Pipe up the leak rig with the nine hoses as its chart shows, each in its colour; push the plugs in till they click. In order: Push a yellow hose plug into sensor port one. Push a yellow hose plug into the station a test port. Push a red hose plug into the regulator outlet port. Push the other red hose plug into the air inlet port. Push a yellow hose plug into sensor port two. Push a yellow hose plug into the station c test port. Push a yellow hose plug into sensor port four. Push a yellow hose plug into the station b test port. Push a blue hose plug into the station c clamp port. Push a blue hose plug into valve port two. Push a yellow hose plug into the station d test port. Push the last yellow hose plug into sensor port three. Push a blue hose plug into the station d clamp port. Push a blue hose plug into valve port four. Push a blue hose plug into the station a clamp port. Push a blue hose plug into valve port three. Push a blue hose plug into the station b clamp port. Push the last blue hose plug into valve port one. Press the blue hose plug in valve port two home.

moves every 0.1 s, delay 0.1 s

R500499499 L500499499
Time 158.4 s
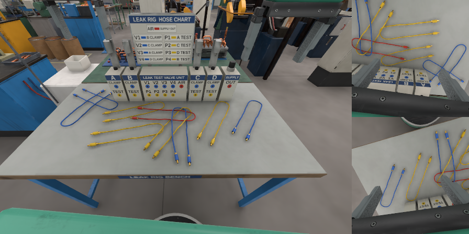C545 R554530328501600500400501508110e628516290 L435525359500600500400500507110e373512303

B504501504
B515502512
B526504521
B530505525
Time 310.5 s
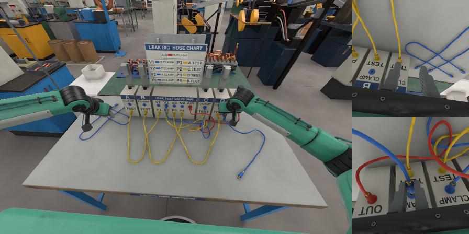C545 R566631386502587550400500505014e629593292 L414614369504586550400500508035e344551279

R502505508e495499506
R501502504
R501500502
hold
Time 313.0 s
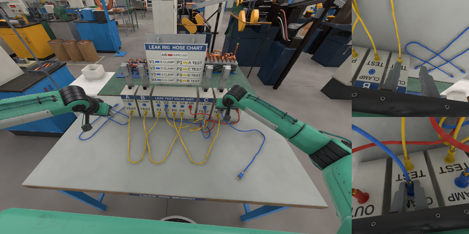C545 R567633396504586551400500508014e625593297 L413614369504586550400500508035e344551278

R500499499500500500517
hold
hold
hold
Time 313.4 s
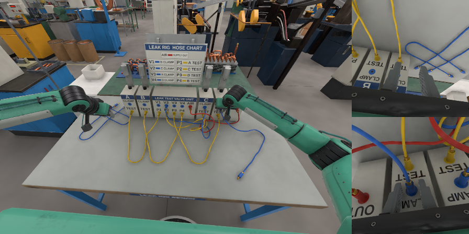C545 R567633396504586551400500508031e624593297 L414614369504586550400500508035e344551279

hold
R500493495
R500487490500498501503
R501482480500492501500
R503483471500485500500
R505487461500475499500e532487471
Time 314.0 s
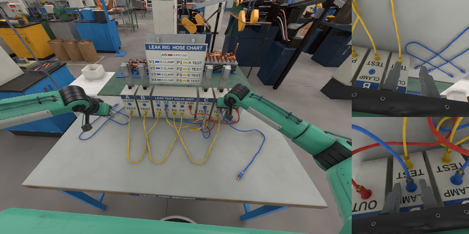C545 R567628391499586551400499500034e630591292 L414614369504586550400500508035e344551278

R506494453500465500500
R508502446500456500500
R509509443500451500500
R509514441500449500500
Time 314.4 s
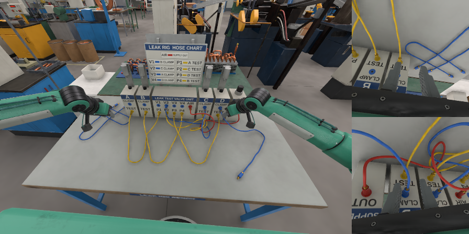C545 R569627369471586541418500443034e645585274 L413614369504586550400500508035e344551279

R509516440500449500500
R511518440500449500500
R512519439500448500500
R513519439500448500500
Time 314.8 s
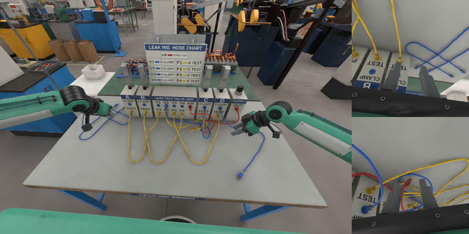C545 R573633347453586517468501405034e652582260 L413614369504586550400500508035e344551279

R514519439500449500500
R513520442499452500500e503498492
R511521447499457499500
R507521457499466499500
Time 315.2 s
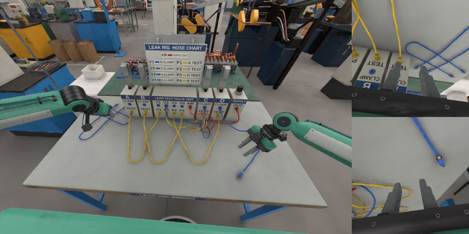C545 R579643321455587479543501410034e654581255 L413614369504586550400500508035e344551279

R503520468500476500500
R500515481500487500500
R498510490500494500500
R498505496
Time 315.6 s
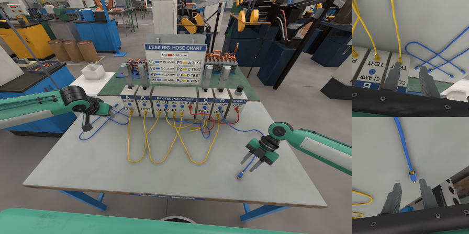C545 R579649312460587469562501422034e654583254 L413614369504586550400500508035e344551279

hold
R500499499
hold
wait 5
R497504498
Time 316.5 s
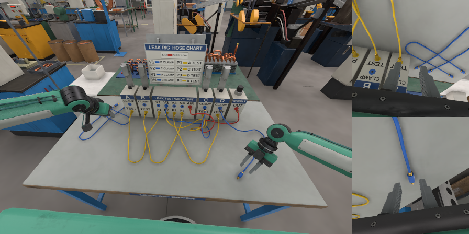C545 R579650312461587469563501422034e654583254 L413614369504586550400500508035e344551279

R495508496499501500500
R493513493
R493516492
R493515492
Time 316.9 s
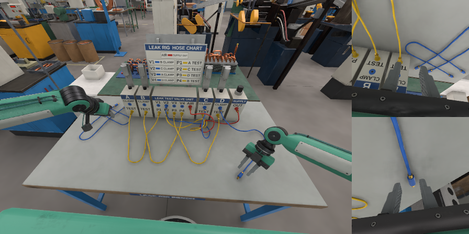C545 R576655310460586468562500422034e653585254 L413614369504586550400500508035e344551279

R494512494
R496508496
R498505497
R499502499
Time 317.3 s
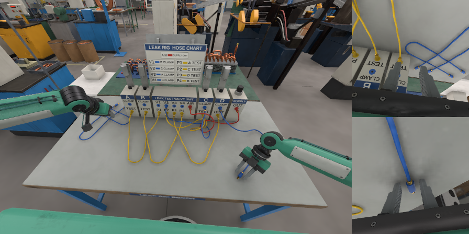C545 R575659308460586469562500422034e652587254 L413614369504586550400500508035e344551279

hold
R500501499500500500466
hold
hold
hold
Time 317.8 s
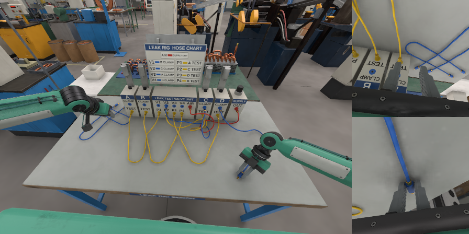C545 R575659308460586468562500422014e652587255 L413614369504586550400500508035e344551279

R499498500500500500500
R499493500
R499484499
R500477498
